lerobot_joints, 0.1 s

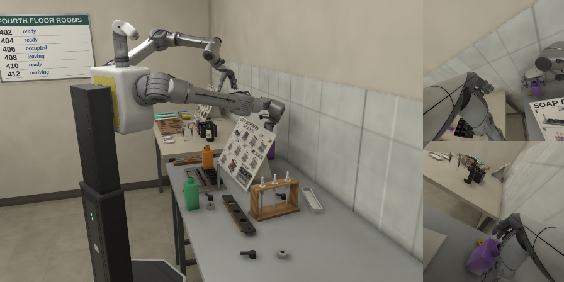R joints 66 37 -64 51 98 -50 -36, 825 -223 971, 0 0 -100, 61 79 0, 82, tips 11 2 134, 25 100 136, 6 100 136, -11 101 132. L joints 115 36 -96 81 -95 66 -108, 673 -42 1269, 0 0 -100, -100 0 0, 104, tips 9 10 133, 25 -112 135, 6 -113 135, -11 -113 131. Torso joints 857. Base. Camera -659 -1418 1550, 63 72 -30, 75 -66 -3
{"right_j1.pos": 66.5, "right_j2.pos": 36.5, "right_j3.pos": -63.5, "right_j4.pos": 50.6, "right_j5.pos": 98.2, "right_j6.pos": -49.7, "right_j7.pos": -36.5, "right_grip.pos": 79, "right_thumb_x.pos": 10.7, "right_thumb_y.pos": 2.2, "right_thumb_z.pos": 133.9, "right_index_x.pos": 24.8, "right_index_y.pos": 99.9, "right_index_z.pos": 135.6, "right_middle_x.pos": 6.4, "right_middle_y.pos": 100.4, "right_middle_z.pos": 135.7, "right_ring_x.pos": -11.2, "right_ring_y.pos": 100.7, "right_ring_z.pos": 131.5, "left_j1.pos": 114.9, "left_j2.pos": 35.7, "left_j3.pos": -95.5, "left_j4.pos": 80.6, "left_j5.pos": -94.7, "left_j6.pos": 66.3, "left_j7.pos": -107.7, "left_grip.pos": 100, "left_thumb_x.pos": 8.8, "left_thumb_y.pos": 9.9, "left_thumb_z.pos": 133.1, "left_index_x.pos": 24.9, "left_index_y.pos": -112.5, "left_index_z.pos": 134.8, "left_middle_x.pos": 6.5, "left_middle_y.pos": -112.5, "left_middle_z.pos": 135.3, "left_ring_x.pos": -11.4, "left_ring_y.pos": -113.2, "left_ring_z.pos": 131.3, "t1.pos": 856.6, "forward.pos": 0.0, "left.pos": 0.0, "turn_left.pos": 0.0}

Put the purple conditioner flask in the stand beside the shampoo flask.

{"right_j1.pos": 65.7, "right_j2.pos": 34.9, "right_j3.pos": -62.9, "right_j4.pos": 48.0, "right_j5.pos": 98.3, "right_j6.pos": -49.4, "right_j7.pos": -38.6, "right_grip.pos": 72, "right_thumb_x.pos": 11.7, "right_thumb_y.pos": 6.1, "right_thumb_z.pos": 133.9, "right_index_x.pos": 24.8, "right_index_y.pos": 95.9, "right_index_z.pos": 135.6, "right_middle_x.pos": 6.4, "right_middle_y.pos": 95.8, "right_middle_z.pos": 135.7, "right_ring_x.pos": -11.2, "right_ring_y.pos": 96.7, "right_ring_z.pos": 131.5, "left_j1.pos": 114.9, "left_j2.pos": 35.7, "left_j3.pos": -95.5, "left_j4.pos": 80.7, "left_j5.pos": -94.7, "left_j6.pos": 66.3, "left_j7.pos": -107.6, "left_grip.pos": 100, "left_thumb_x.pos": 8.8, "left_thumb_y.pos": 9.9, "left_thumb_z.pos": 133.1, "left_index_x.pos": 24.9, "left_index_y.pos": -112.5, "left_index_z.pos": 134.8, "left_middle_x.pos": 6.5, "left_middle_y.pos": -112.5, "left_middle_z.pos": 135.3, "left_ring_x.pos": -11.4, "left_ring_y.pos": -113.2, "left_ring_z.pos": 131.3, "t1.pos": 856.6, "forward.pos": 0.0, "left.pos": 0.0, "turn_left.pos": 0.0}
